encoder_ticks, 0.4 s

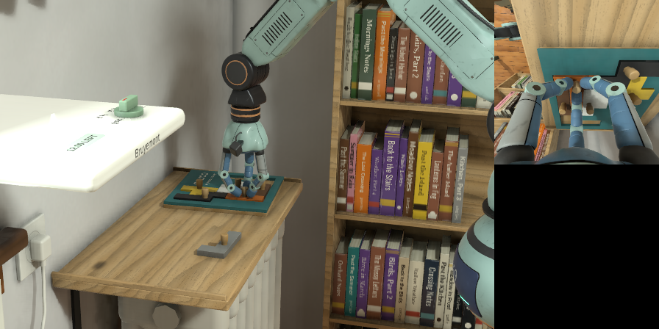R joints 26 33 97 5 42 12, 450 -235 875, -1 -1 -100, 75 -66 0, 14, tips 0 -15 146, 13 8 146, -13 7 146. Torso joints 255. Camera 446 1364 1443, 0 -95 -31, -100 0 1
2346,2424,3149,2100,2530,2185,14,0,-15,146,13,8,146,-13,7,146,255

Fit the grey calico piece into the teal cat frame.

2346,2417,3148,2100,2537,2186,20,0,-18,147,16,9,147,-15,9,146,255
